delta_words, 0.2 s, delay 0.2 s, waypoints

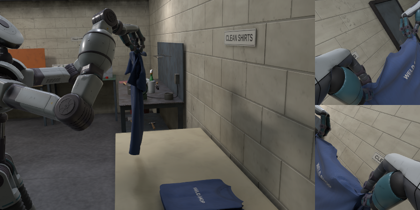R -103 50 1531, 33 87 37, 59 -50 64, 0, tips 20 48 153, 31 66 156, 5 64 154. L -155 43 1911, 40 86 -30, -69 50 52, 0, tips 23 -52 151, 31 -69 156, 6 -63 153. Base. Camera 774, -1 22 98, 100 3 0

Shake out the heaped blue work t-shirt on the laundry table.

R right 2 up 1 tipnear 1t505535484i498475488m502490495 L right 1 up 1 away 1 tipaway 0t503472487i498525488m501508496 B500500500
